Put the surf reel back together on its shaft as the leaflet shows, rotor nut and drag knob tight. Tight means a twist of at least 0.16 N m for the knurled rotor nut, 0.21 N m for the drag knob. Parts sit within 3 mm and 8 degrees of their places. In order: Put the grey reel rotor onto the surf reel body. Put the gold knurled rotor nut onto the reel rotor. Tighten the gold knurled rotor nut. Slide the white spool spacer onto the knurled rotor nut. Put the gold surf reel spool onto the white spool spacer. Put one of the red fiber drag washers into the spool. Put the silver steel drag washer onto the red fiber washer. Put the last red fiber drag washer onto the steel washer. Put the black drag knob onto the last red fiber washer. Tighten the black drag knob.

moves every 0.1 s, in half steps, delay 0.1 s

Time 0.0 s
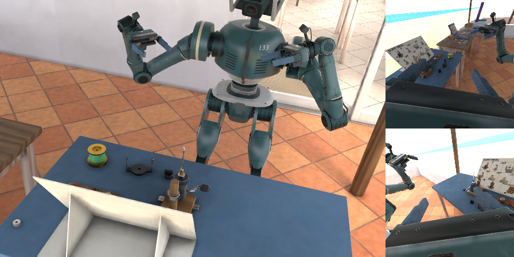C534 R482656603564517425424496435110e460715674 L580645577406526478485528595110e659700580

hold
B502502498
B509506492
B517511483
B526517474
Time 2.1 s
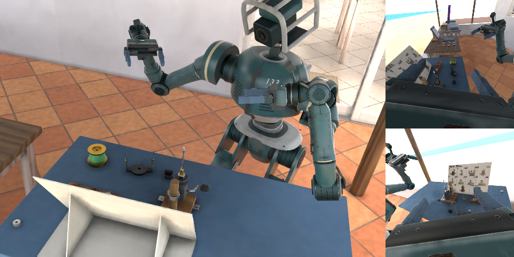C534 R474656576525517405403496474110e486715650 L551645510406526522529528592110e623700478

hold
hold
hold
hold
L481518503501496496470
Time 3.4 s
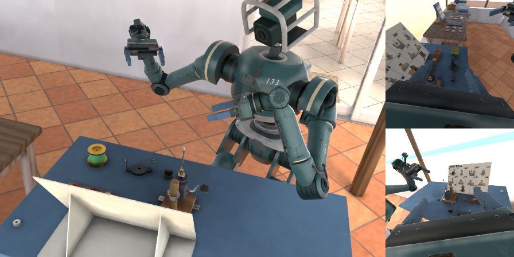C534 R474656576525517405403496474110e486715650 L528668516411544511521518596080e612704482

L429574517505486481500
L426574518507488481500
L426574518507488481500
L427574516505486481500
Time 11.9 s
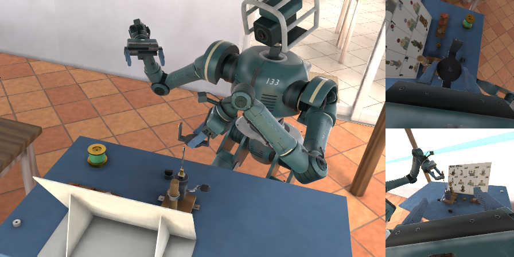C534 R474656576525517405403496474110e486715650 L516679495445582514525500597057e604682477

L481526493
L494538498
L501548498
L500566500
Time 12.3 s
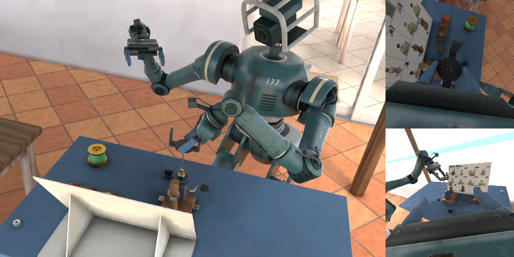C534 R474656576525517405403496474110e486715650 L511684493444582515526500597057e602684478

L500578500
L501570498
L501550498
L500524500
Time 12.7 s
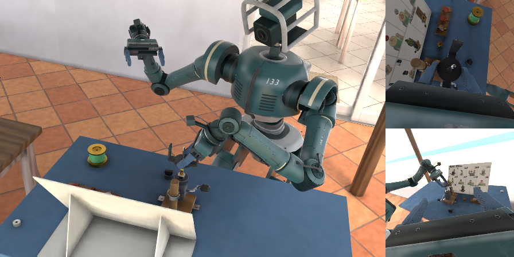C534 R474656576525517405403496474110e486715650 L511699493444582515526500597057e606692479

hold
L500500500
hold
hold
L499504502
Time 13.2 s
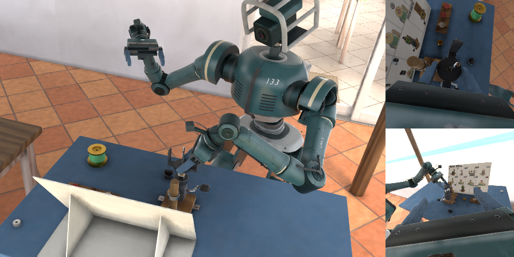C534 R474656576525517405403496474110e486715650 L511702493444582515526500597057e607694479

L499508504
L499510502
L500510500
L500510500
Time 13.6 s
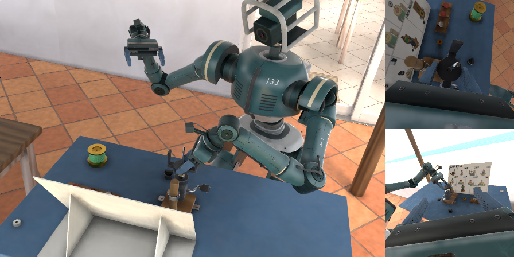C534 R474656576525517405403496474110e486715650 L511704493444582515526500597057e607695479

L500510500
L500510500
L500510500
L500510500
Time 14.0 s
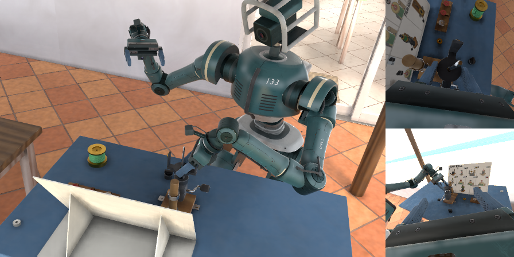C534 R474656576525517405403496474110e486715650 L510706494444582515526500597057e608696479

L500510500
L500510500
L500510500
L500510500
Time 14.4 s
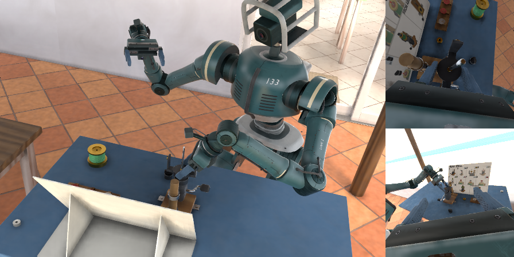C534 R474656576525517405403496474110e486715650 L510709494444582515526500597057e608697480

L500508500
L501508498
L501510498
L501512498
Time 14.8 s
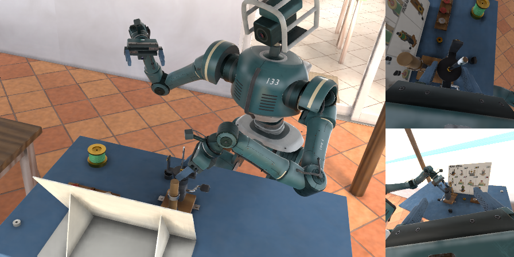C534 R474656577525517405403496474110e486715650 L510710494444581515526500597057e609698480

L500500500
hold
hold
L500500500
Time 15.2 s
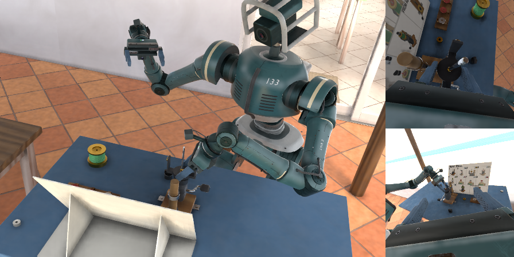C534 R474656576525517405403496474110e486715650 L510710493444582515526500597057e609698480

hold
hold
L500500500500500500511
hold
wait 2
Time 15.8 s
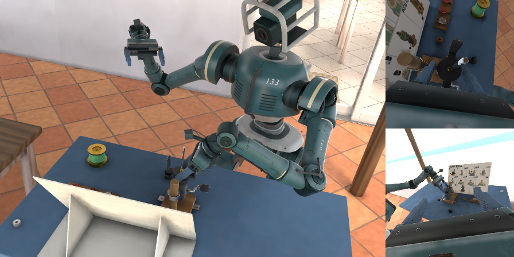C534 R474656576525517405403496474110e486715650 L510710493444582515526500597068e609697480

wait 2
L500474500
L500444500
L500418500
L504404500
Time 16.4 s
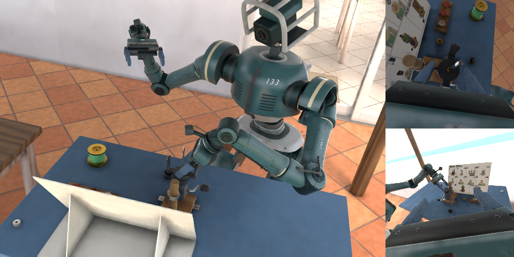C534 R474656576525517405403496474110e486715650 L510704493444582515526500597068e607694479

L516400498
L530408495500496500500
L548432487499482502500
L566456481498470506500
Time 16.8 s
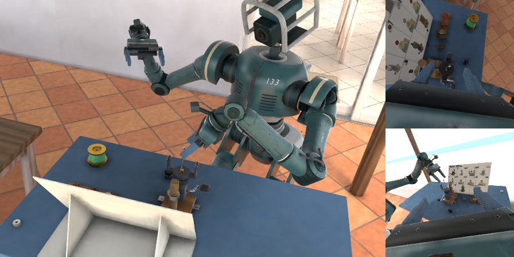C534 R474656576525517405403496474110e486715650 L514683493444582514525500597068e605683477

L580476476499464508500
L592486474500464506500e581512486
L596490473500464506500e583512492
L596492473498466506500
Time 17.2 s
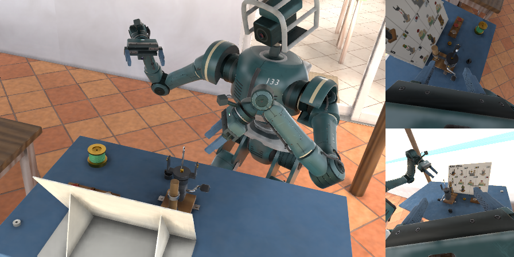C534 R474656576525517405403496474110e486715650 L530676488438579499500502600068e619683473

L599492472498466506500
L599492472500464506500
L599492472500464506500
L599492472500464506500
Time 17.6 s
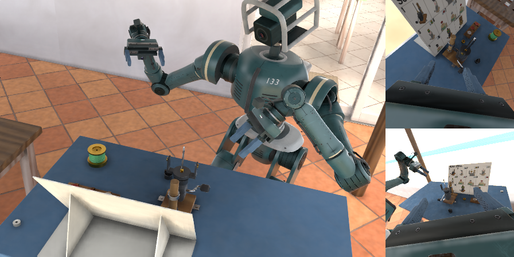C534 R474656576525517405403496474110e486715650 L552674482437575481474502596068e639683473

L599490472500464506500
L596490473498466506500
L579494479499472504500
L557496486499480502500
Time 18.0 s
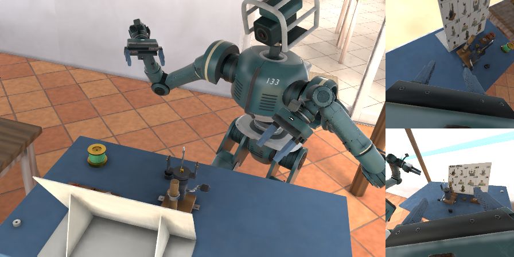C534 R474656576525517405403496474110e486715650 L573672476440572464449501586068e661681478

L529498492499490502500
hold
hold
hold
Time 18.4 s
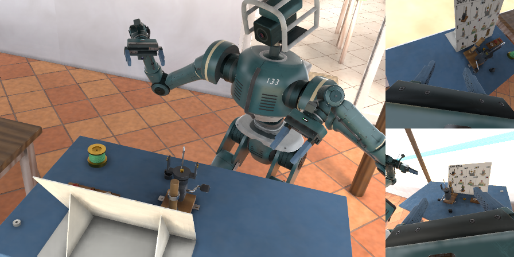C534 R474656576525517405403496474110e486715650 L581672474443570458441500581068e670678483

R500496500 L500496500
R500486500e500488500 L500486500e494490498
R500474500e500474500 L500474500e496476499
R500462500e500462500 L500462500e496462499
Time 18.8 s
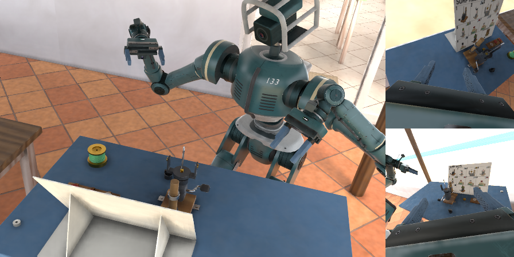C534 R474654576525517405403496474110e485713650 L580670474443570458441500581068e670678483

R500452500e496452500 L500452500e493456495
R500448500e495450502 L500448500e491454494
R500454500e497454501 L500454500e495456496
R500460500e500460500 L500458500e498458499
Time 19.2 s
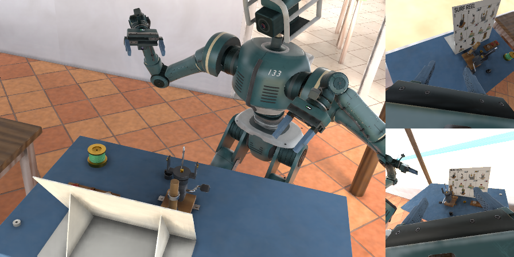C534 R474645576525517405403496474110e485704650 L580660474443571458441500581068e668669482

R500460500e500462500 L500460500e500460500
R500462500e503462499 L500464500e502462501
R500460500e503460499 L500462500e502458501
R500458500e500458500 L500458500e500456500
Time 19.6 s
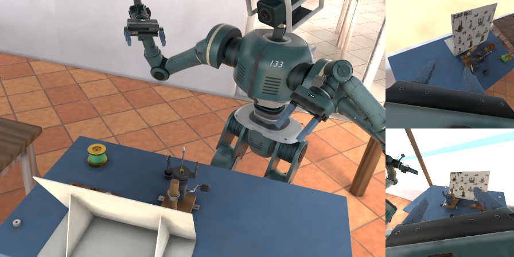C534 R474636576525517405403496474110e485695650 L580651474443571458441500581068e668660482

R500458500e500458500 L500456500e498458499
R500458500e500458500 L500458500e498458499
R500460500e500460500 L500460500e500458500
R500466500e503466499 L500466500e506460502
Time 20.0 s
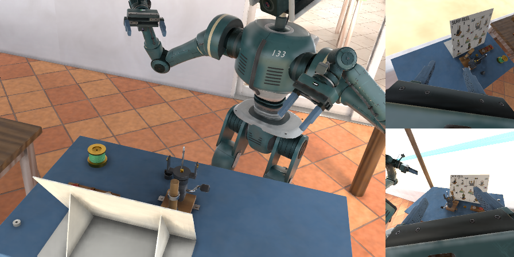C534 R474627576525517405403496474110e485686650 L580642474443571458441500581068e668651482

R500478500e508476497 L500478500e510466506
hold
hold
hold
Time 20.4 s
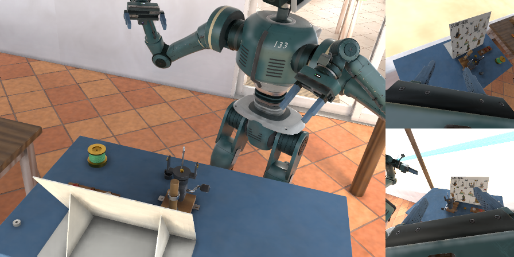C534 R474622576525517405403496474110e486680650 L580637474443571458441500581068e670644483

hold
hold
hold
B503499499
B506497498
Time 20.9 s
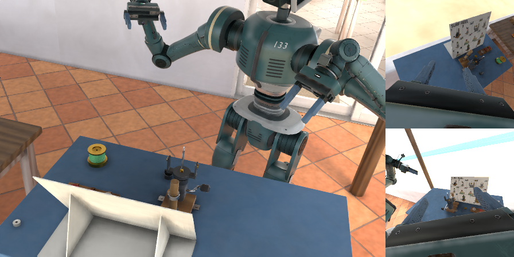C534 R474622576525517405403496474110e486681650 L580637474443570458441500581068e670645483

hold
hold
hold
hold
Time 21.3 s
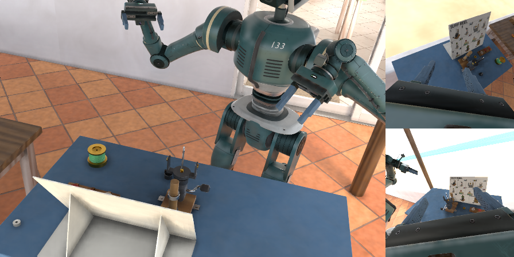C534 R472622576525517405403497475110e484681649 L578637473443571458442501581068e668645482

hold
hold
hold
hold
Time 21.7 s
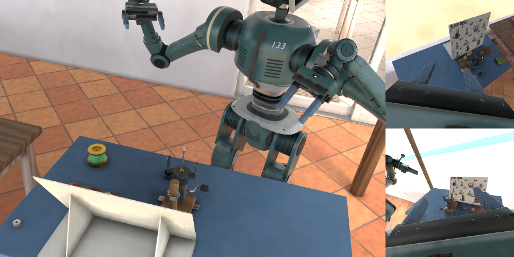C534 R473622576525517405403496475110e484680649 L578637473443571458441500581068e668645482

R500520483506502500460
R500544461511504500460
R500564444516504502460
R501576436521506502460
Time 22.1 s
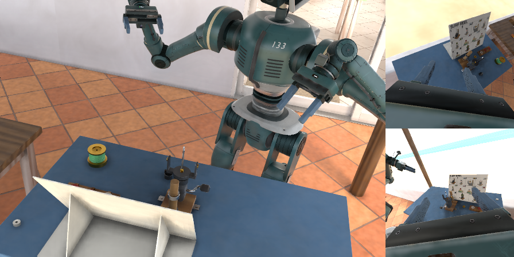C534 R473626572523521405403497476098e485681650 L578637473443570458441500581068e668645482

R501582432521506502460
R500584429521506502468
R500584429523508502500
R501582432523508502500
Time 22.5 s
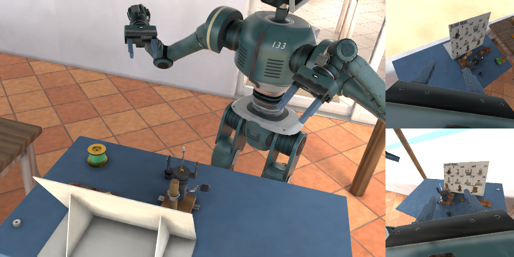C534 R473643557519536409402499479062e486682650 L579637473443570458441500581068e668645482

R501582432521506502500e485494479
R499582431521506502500e483498467
R499582431521508502500e482500459
R499582431521508502500e484506448
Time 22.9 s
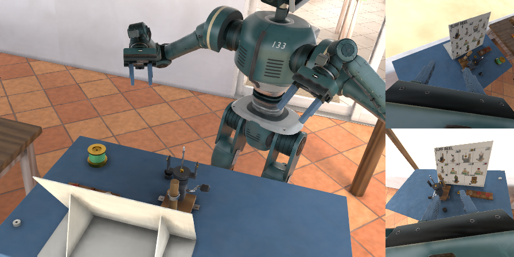C534 R473661542515550415401501484048e482680646 L579637473443570458441500581068e668645482

R501580432523508502500e488512437
R501580432523508502500e494516429
R499580431521508502500e501518427
R499582431521506502500e504518424
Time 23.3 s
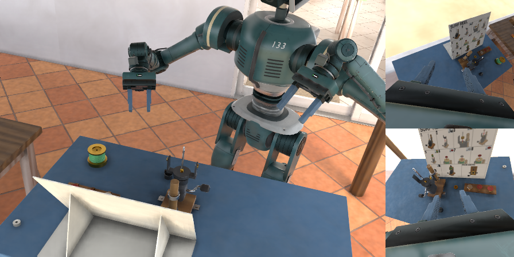C534 R473679527509564424401502489048e480682634 L578637473443570458441500581068e668645482

R501582432523506502500e507516421
R501582432523508502500
R501580432521508502500
R500580434521508502500
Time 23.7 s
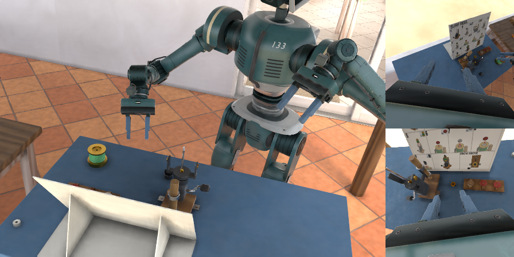C534 R473697512505575435400502494048e481686617 L579637473443570458441500581068e668645482

R500580434521508502500
R501580432523506502500
R501580432523506502500
R500576434521508502500
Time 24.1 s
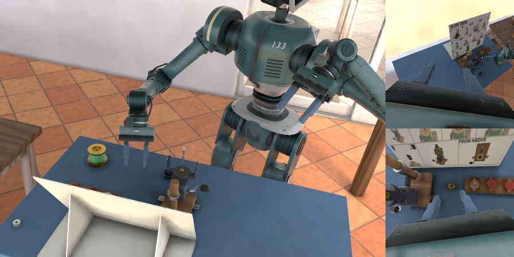C534 R473714498502585447400501499048e485686599 L579637473443570458441501581068e668645482

R500562446516506502500
R500544461512504503500
R500522478
R500506494502502501500
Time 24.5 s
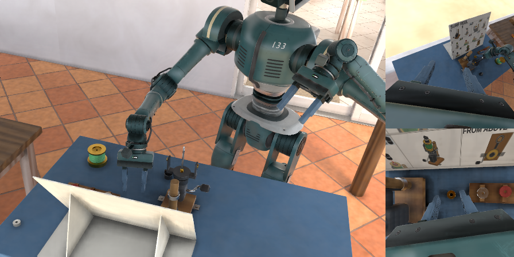C534 R473728486499591459400500503048e491682583 L579637473443570458441500581068e668645482

R500500500
hold
R500506500
R499532502
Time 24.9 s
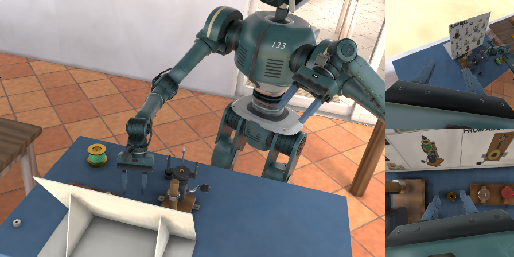C534 R474728485498591459400500504048e492681581 L578637473443570458441500581068e668645482

R500558504
R501558503
R502540501
R500518500498500499500
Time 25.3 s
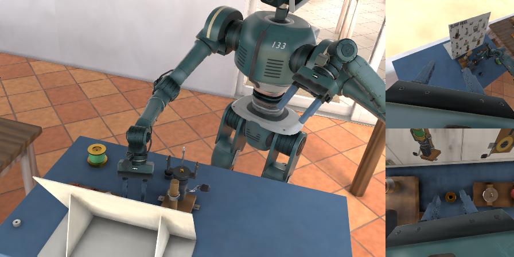C534 R473738486498591460400500504048e494683581 L578637473443570458441500581068e668645482

hold
hold
hold
hold
R500504500
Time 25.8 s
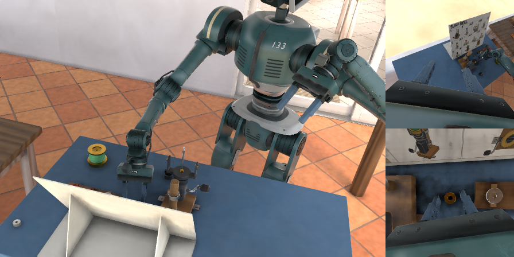C534 R473740486498591459400500504048e494684581 L579637473443570458441500581068e668645482

R500510500
R502512501
R500500500
R500500500
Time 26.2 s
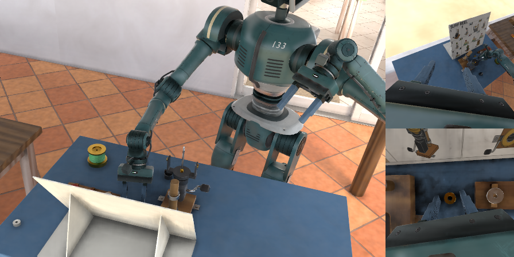C534 R473741486498591459400500504048e494684581 L579637473443570458441500581068e668645482

hold
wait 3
R501498498
hold
R500498500
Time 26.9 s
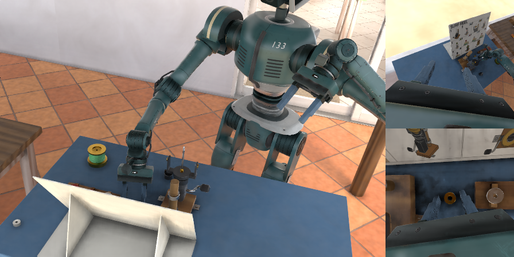C534 R473741486498591459400500504048e494684581 L579637473443570458441500581068e668645482

hold
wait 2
R500500500500500500460
R500500500500500500460
R500500500500500500460
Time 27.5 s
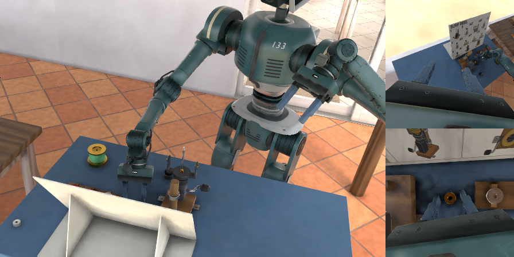C534 R473741486498591459400500504046e494684581 L579637473443570458441500581068e668645482

R500500500500500500463
hold
hold
hold
